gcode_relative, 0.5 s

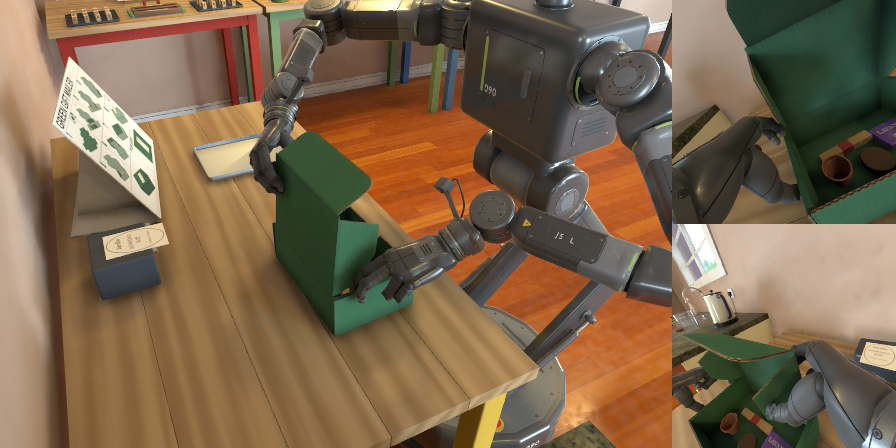R 506 -55 968, -16 78 -61, 93 33 18, 53, tips 16 11 125, 24 82 125, 6 78 126, -10 41 65, -21 39 59. L 438 169 857, 33 -25 -91, -94 -5 -32, 74, tips 15 -4 124, 26 -97 124, 6 -90 125, -10 -41 64, -22 -39 59. Base. Camera 783 714 1463, -35 -73 -59, -90 43 -1

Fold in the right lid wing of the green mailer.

T1 G91 G1 X0.9 Y1.4 Z-1.7 A0.0 B0.0 C0.0 S3.4
T1 M100 (thumb) 3.1 33.4 -9.1
T1 M100 (index) -2.3 -14.9 -3.4
T1 M100 (middle) -1.0 -16.4 -5.4
T1 M100 (ring) 0.0 0.0 -2.6
T1 M100 (little) -0.4 0.1 -1.8
T2 G91 G1 X0.0 Y0.0 Z0.0 A0.0 B0.0 C0.0 S71.2
